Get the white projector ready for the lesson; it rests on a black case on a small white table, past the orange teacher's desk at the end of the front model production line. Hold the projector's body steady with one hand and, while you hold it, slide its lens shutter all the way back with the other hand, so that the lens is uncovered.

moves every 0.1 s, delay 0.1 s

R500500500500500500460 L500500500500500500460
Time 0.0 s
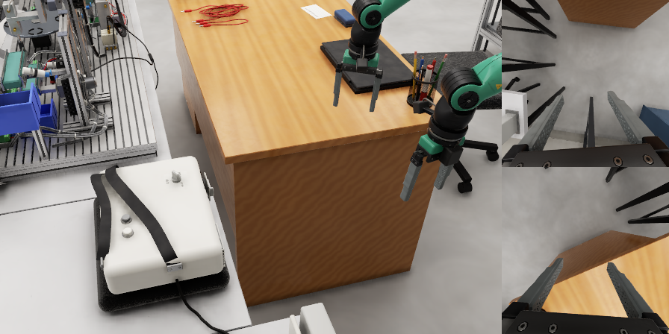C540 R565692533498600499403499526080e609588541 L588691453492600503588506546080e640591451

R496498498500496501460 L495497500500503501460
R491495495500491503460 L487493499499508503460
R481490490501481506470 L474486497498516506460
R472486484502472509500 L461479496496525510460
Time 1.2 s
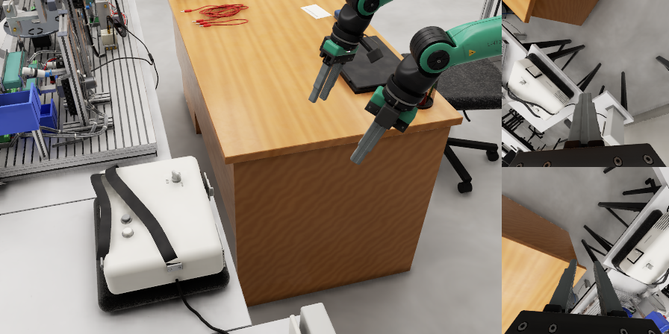C540 R537672512466594493438472427030e609588535 L548663447458591500580536452000e631586450

R468452452516450521500 L442436488473542517500
R471451452517451522500 L445434488470541516500
R476452454517455522500 L451436488470538515500
R481455458516460520500 L458440489471533514500
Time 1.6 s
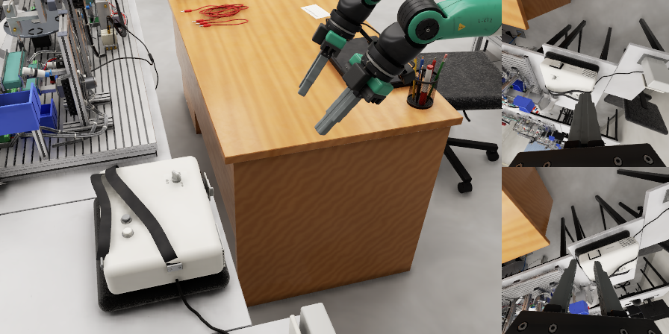C540 R527656496451586486493480402030e610587531 L529643443441581497541526412000e626582449

R486462465514467517500 L467451491476526511500
R491470473511475513500 L476462493481519509500
R495481482507484509500 L485475495487512506500
L492486497
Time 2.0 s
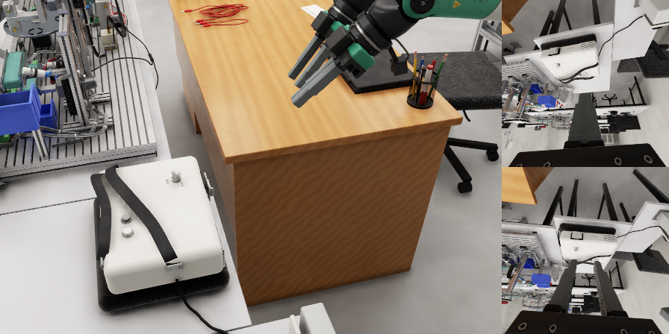C540 R522644485442579479531497405030e610586528 L519627440431572495511504401000e622579448

R499497496 L497495499497503501500
hold
hold
R500500500500500500500
B501500500
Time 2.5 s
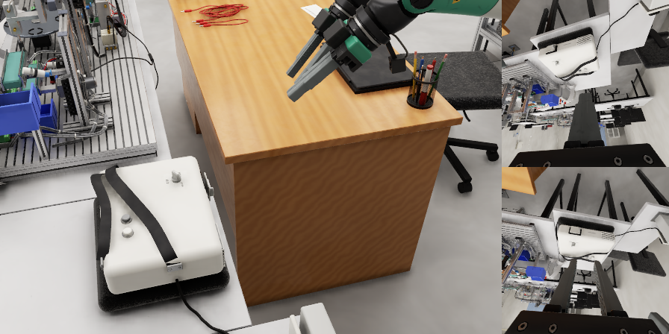C540 R522642483441577477536500407030e611586527 L517625440430571495507500400000e621579447

B510501498
B524502494
B541503490
R498499500 B553504488
